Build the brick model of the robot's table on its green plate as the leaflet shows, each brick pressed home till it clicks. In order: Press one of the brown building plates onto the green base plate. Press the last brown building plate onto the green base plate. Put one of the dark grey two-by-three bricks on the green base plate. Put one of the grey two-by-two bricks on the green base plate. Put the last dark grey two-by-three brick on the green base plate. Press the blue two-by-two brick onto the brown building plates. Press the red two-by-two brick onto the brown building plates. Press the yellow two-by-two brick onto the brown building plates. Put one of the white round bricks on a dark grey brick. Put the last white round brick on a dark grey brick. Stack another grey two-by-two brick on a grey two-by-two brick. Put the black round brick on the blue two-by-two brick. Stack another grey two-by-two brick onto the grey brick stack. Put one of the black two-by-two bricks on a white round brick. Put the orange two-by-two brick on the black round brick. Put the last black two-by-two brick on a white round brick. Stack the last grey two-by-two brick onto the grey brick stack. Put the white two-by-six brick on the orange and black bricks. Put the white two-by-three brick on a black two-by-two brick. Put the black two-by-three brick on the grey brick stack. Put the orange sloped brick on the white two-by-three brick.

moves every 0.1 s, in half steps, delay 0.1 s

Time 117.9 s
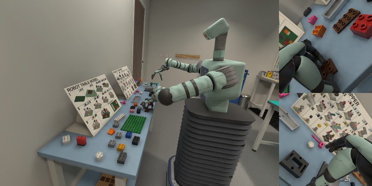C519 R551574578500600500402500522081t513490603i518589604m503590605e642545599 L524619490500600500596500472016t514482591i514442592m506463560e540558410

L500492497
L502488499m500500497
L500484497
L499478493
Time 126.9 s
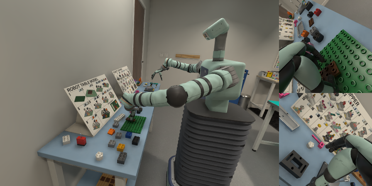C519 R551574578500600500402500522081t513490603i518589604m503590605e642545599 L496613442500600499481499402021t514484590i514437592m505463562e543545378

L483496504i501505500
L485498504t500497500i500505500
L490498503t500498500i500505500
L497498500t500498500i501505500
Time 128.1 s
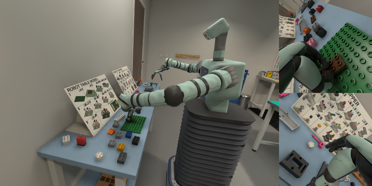C519 R551574578500600500402500522081t513490603i518589604m503590605e642545599 L491615443500600501481500402004t515475591i516455592m505463562e541547383

L506498500t500493497i500504497m500500498
L504498505t501489496i501506495m500500497
L500498503t501490496i501506496
L497498500t501494498i501504498m500500497
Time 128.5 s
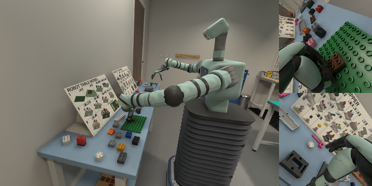C519 R550574578500600500402500522081t513490603i518589604m503590605e642545599 L492615444500600500481500402000t515470589i517459589m505463560e541547383

L500500497t500497500i500502501
L503504497m500500497
L503510497
L503516497t500495498i501502499m500500498
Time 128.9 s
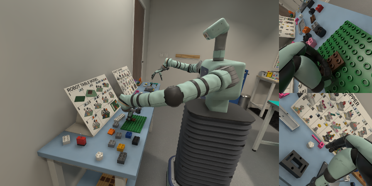C519 R551573578500600500402500521081t513490603i518589604m503590605e642545599 L491616444500600501481501402000t516469590i517460589m505463557e541547383

L503520497t500494498i501503499m500500498
L503524497499500498500t500493498i501504499m500500498
Lt499494498i499503499
Lt499496499i499501500
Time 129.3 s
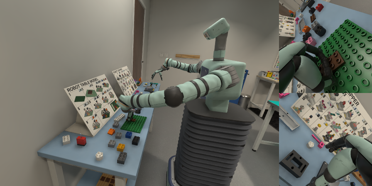C519 R551574578500600500402500522081t513490603i518589604m503590605e642545599 L491617444500600501481501402000t516470590i517461589m505463554e541548384

L503508497i500501500m500500502
L503496497t500495499
L503482497t500494498i500502499
L502468499t500494497i501503498
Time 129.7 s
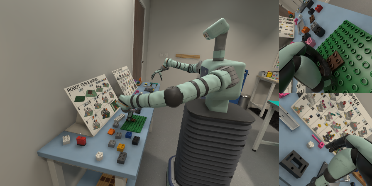C519 R550574578500600500402500522081t513490603i518589604m503590605e641545599 L492616443501600500480501402000t515469590i517460590m505463556e541548384

L504460499t500493497i501505497m500499499
L504462499t500496498i500503498m500499498
L502476499t500495498i499504498
Lt501494497i501505497m500500498
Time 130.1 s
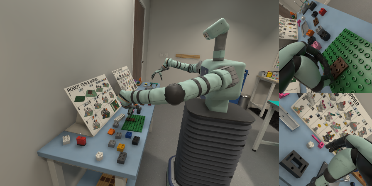C519 R551573578500600500402500522081t513490603i518589604m503590605e642545599 L492609443500600500481500402000t515468590i516459590m505462554e541544381

L502498499t501493497
Lt501492496i501507496
L503496500500498500500
L506496508500494500500t500498499i500499499m500500502
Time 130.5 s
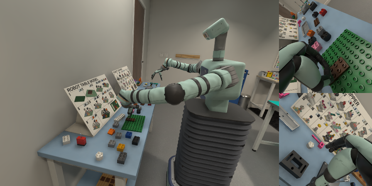C519 R550574578500600500402500522081t513490603i518589604m503590605e642545599 L492609443500600500481500402000t515467590i517459591m505462553e541543381

L508496519502490499500t499509501i498486501m500501506e498492504
L511496532500482497500t498518501i498480501
L515496542500476497500t499518502i497479501m500500504
L518494553500470497500i498486500m500500505
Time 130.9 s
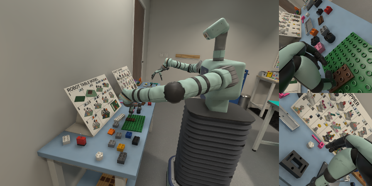C519 R551573578500600500402500522081t513490603i518589604m503590605e642545599 L493609449502600500492500400012t513478591i515444592m505464558e541542381

L521494559500466497500t500506499
L522494563500464497500
L522494563502464496500
L523494562503466497500e484460537
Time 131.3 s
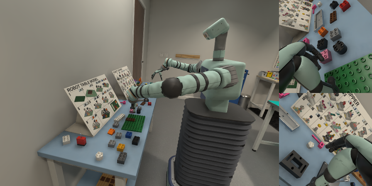C519 R551574578500600500402500522081t513490603i518589604m503590605e642545599 L497608462504600500518500402026t513487591i513434592m505464562e539538384

L523494562503464497500
L522494563502464496500
L522494563502464496500
L523494562502464496500
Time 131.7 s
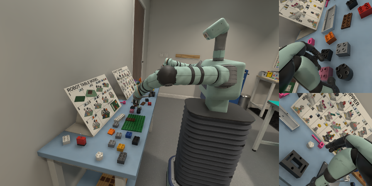C519 R551574578500600500402500522081t513490603i518589604m503590605e642545599 L502608477506600503544500410026t513487590i513434591m505464563e535527395

L525494560502464496500
L523494562503464497500
L520494561503464497500
L520494561503462497500
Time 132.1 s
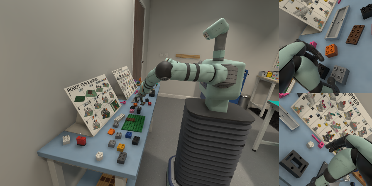C519 R551574578500600500402500522081t513490603i518589604m503590605e642545599 L507607491507600506566500425026t513487590i513434591m505464563e534524408

L520494561504462499500
L523496562504464499500
L522496560502464499500
L520496551502468499500
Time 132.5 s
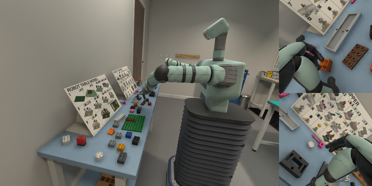C519 R551574578500600500402500522081t513490603i518589604m503590605e642545599 L511607505507599510585500447026t513487590i513434591m505464563e535529419

L516498541503474500500e512508555
L512506527503482500500
L509512516503490500500
hold
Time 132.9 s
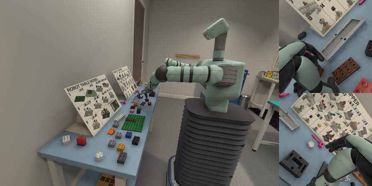C519 R551574578500600500402500522081t513490603i518589604m503590605e642545599 L514608514505599513593500462026t513487590i513434591m505464563e537532430

L502500499
L502498499500500500500
hold
hold
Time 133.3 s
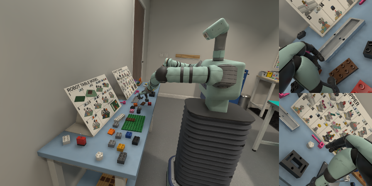C519 R551574578500600500402500521081t513490603i518589604m503590605e642545599 L514609515505599513593500463026t513487590i513434591m505464563e538533432

L502506496
L502518496
L502532496
L502540496
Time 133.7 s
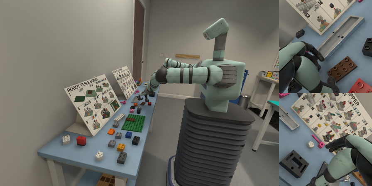C519 R551574578500600500402500522081t513490603i518589604m503590605e642545599 L514612514505599513593500463026t513487590i513434591m505464563e538535432

L502532496
L502520499
L502512499
L503508497
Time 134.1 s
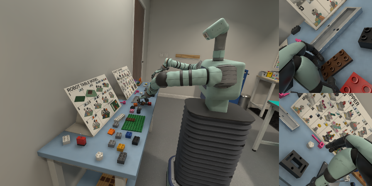C519 R551574578500600500402500522081t513490603i518589604m503590605e642545599 L514619514506599513593500463026t513487590i513434591m505464563e539540433

hold
L500500497
hold
L500500497498500501500t501500500
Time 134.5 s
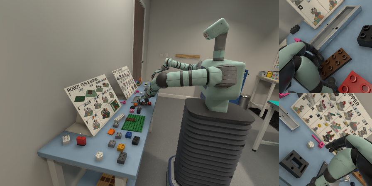C519 R551574578500600500402500522081t513490603i518589604m503590605e642545599 L514620514505599513593500463026t513487590i513434591m505464563e539542433

hold
hold
L502496499t500498500i500502500
Lt500496500i500505500
hold
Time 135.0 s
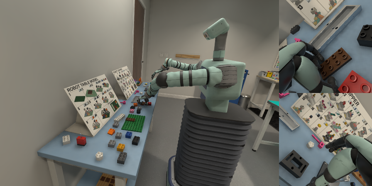C519 R551574578500600500402500522081t513490603i518589604m503590605e641545599 L514620514505599512593500463026t514487590i513435591m505464563e539541434

L503494497t500497500i501505500
Lt500498500i501505500
L502496496i500505500
Lt500498500i500505500
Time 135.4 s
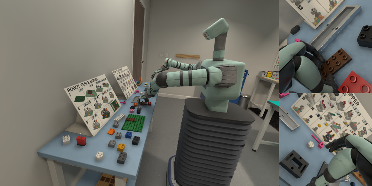C519 R551574578500600500402500522081t513490603i518589604m503590605e642545599 L514619514505599513593500463018t514483590i514441591m505464563e539541433

Lt499500500i500501500
Lt500497499i501503498m500500498
Lm500500497
Lt501496499i501505498
Lt500497499i500505499m500500497
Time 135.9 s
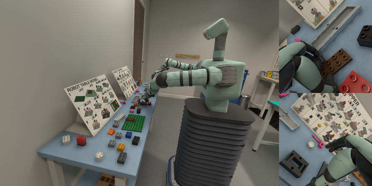C519 R551574578500600500402500522081t513490603i518589604m503590605e642545599 L514619514505599513593500463017t514482590i515442591m505463560e539541433

Lm500500497
L502496499
L502492499m500500497
L500488497
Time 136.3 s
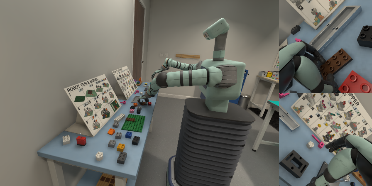C519 R551574578500600500402500522081t513490603i518589604m503590605e642545599 L514619514505599513593500463016t514482591i514442592m505463557e539541433

L500482497e498484501
L502472499m500499498
L500462494500506500500
L498454486500516500500
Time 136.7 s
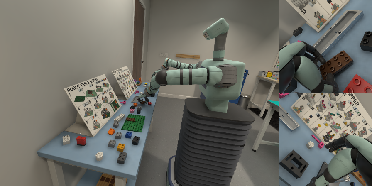C519 R551574578500600500402500522081t513490603i518589604m503590605e642545599 L514615514505599513593500462016t514481591i514442592m505463555e539538433

L491452471498524501500
L486458452498530501500
L481466440498534501500
L477478433497534503500e491468437
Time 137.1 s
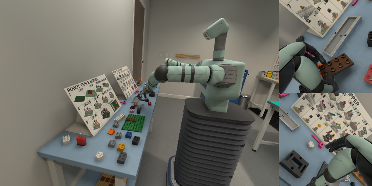C519 R551574578500600500402500521081t513490603i518589604m503590605e642545599 L511606507506599510584501445016t514481591i514442592m505462554e535530424

L476490428497534503500e495470441
L476494428497534500500
L476496428497534500500
L476498428497534503500
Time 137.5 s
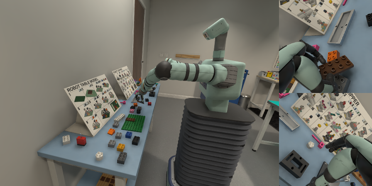C519 R551574578500600500402500521081t513490603i518589604m503590605e642545599 L506604491507600506566500425016t514481591i514442592m505462554e534524410

L478498427497532503500
L476498428498532504500
L476498428498534504500
L478498427498534504500
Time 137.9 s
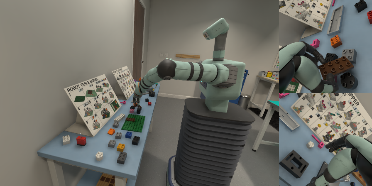C519 R551574578500600500402500521081t513490603i518589604m503590605e642545599 L500604476505600503546500411016t514481591i514442592m505462554e535521399

L479498426500534503500
L478498427500534503500
L476500428500536503500
L478500430498536504500
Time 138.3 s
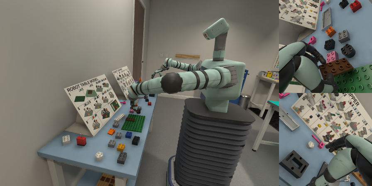C519 R551573578500600500402500521081t513490603i518589604m503590605e642545599 L495604460504600502521501402016t514481591i514442592m505462554e538533385

L479500429498534504500e508522488
L478500430500532503500e505516496
L480500436500530503500e503522503
L483504446500526503500e502528506
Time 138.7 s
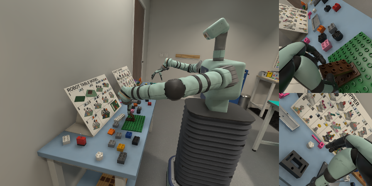C519 R551574578500600500402500521081t513490603i518589604m503590605e642545599 L489605445502600501496501400016t514481591i514442592m505462554e541538380

L488510461500520503500e501528510
L495518478498512501500e500526513
L501514492t499499499e500518513
L503506497t499500499i501504498m500500501
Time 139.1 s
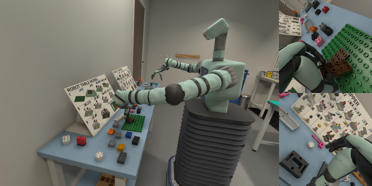C519 R550574578500600500402500522081t513490603i518589604m503590605e642545599 L487608438501600501483501402016t514481591i514442592m505462554e541544381

L502500499498500501500m500501502
hold
Li500503499m500500502
L503500500
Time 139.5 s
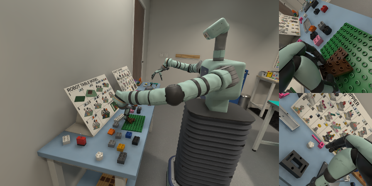C519 R551574578500600500402500521081t513490603i518589604m503590605e642545599 L486608438500600500483500402017t514482591i515443591m505463556e541545382

L503508500497500500500
L503516500494500500500
L503520500
L503520500
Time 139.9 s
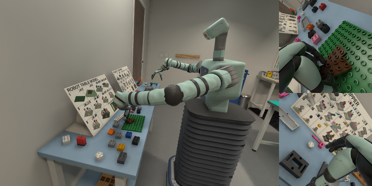C519 R551574578500600500402500522081t513490603i518589604m503590605e642545599 L486611438501600498482498402017t513482590i514443592m505463557e541546383

L504516499t501498499
L503510497i501504499
L503506497
L502502499t500498499m500500499
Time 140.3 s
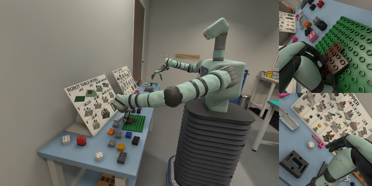C519 R551574578500600500402500522081t513490603i518589604m503590605e642545599 L487615438501600498483498402017t514482590i514442592m505463557e541548385

L502500499
hold
hold
L515498496
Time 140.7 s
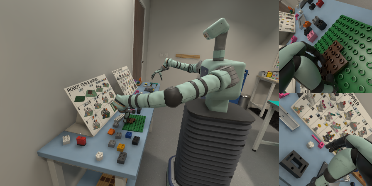C519 R551574578500600500402500522081t513490603i518589604m503590605e642545599 L486615438501600498483498402017t514482591i515442592m505463556e541549385

L523498493502498499500m500500499
L518498493t499497499i500505498
hold
Lm500500499
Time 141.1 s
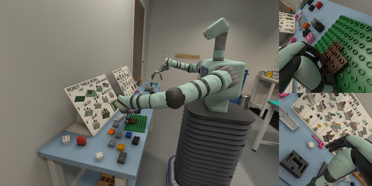C519 R551573578500600500402500522081t513490603i518589604m503590605e642545599 L489616437501600498483498401017t514482591i514442592m505463555e542548382

hold
L504496499
L513496497498500501500
L523496496497500503500
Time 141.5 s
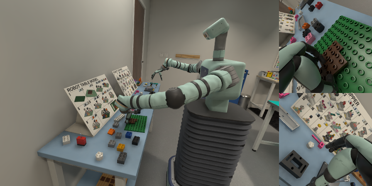C519 R550574578500600500402500522081t513490603i518589604m503590605e642545599 L490616437501600498483498401016t513481591i514442592m505463554e543548381

L517496496
L509498498
hold
hold
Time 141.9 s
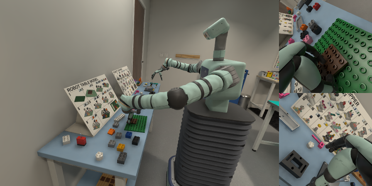C519 R551573578500600500402500522081t513490603i518589604m503590605e642545599 L493615437500600497483497401016t513481591i514442592m505463554e544548378

L502498499499498498500
L502500499497496497500
hold
L500502500
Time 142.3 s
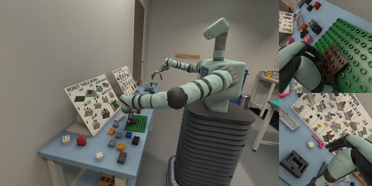C519 R551573578500600500402500522081t513490603i518589604m503590605e642545599 L493616437502600496485496401017t513482591i514442592m505463554e544547378

L500504500
L502504499
hold
L502504499498500501500
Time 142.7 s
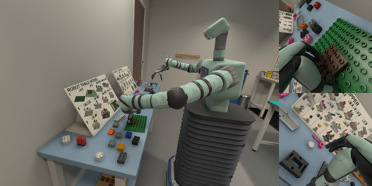C519 R551574578500600500402500521081t513490603i518589604m503590605e642545599 L493616437502600496485496401017t513482591i514442591m505463554e543548379

hold
hold
Lt500498499i500503500
Lt500499499i500501500
Lt500501500i500499500
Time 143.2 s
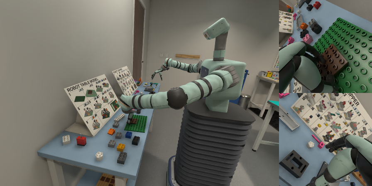C519 R551574578500600500402500522081t513490603i518589604m503590605e642545599 L493616437501600496485496401017t513482592i514443591m505463554e543548379

Lt500502500i500498500
Lt500502500i500497501
Lt499503500i499496501
Lt500502500
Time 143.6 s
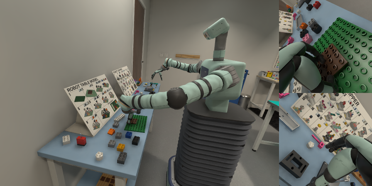C519 R551574578500600500402500522081t513490603i518589604m503590605e642545599 L492616437501600496485496401019t513484592i515442590m505463554e543548379

Li499496502
Li499496502
L503500500i499495502
L503498500
L502494499i499495502
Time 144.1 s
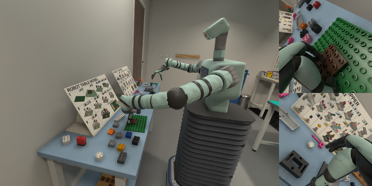C519 R551573578500600500402500521081t513490603i518589604m503590605e642545599 L493616437501600496485496401021t513485592i514441590m505463554e544548379

L502488499i499496502
L502484499504500502500
L502482499510500502500t500499500i500501500m500501503
L503488497t500499499m500500505
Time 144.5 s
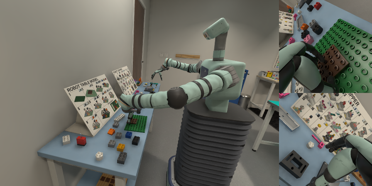C519 R550574578500600500402500522081t513490603i518589604m503590605e642545599 L492614437501600497485497401024t513485592i513436592m505463554e544547377

Lm500501506
Lm500500505
hold
Lt500498500i500503500m500500502
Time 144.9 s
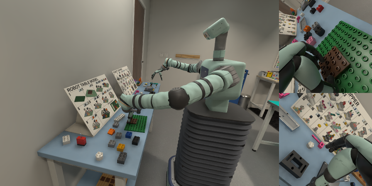C519 R551573578500600500402500522081t513490603i518589604m503590605e642545599 L493613437500600500485500401022t513485591i513437592m505464560e544547376

L507496499t501495500i501505500m500500501
L511496501501500502500i501505500
L507498499i501505500
L504498499t500498500i500505500
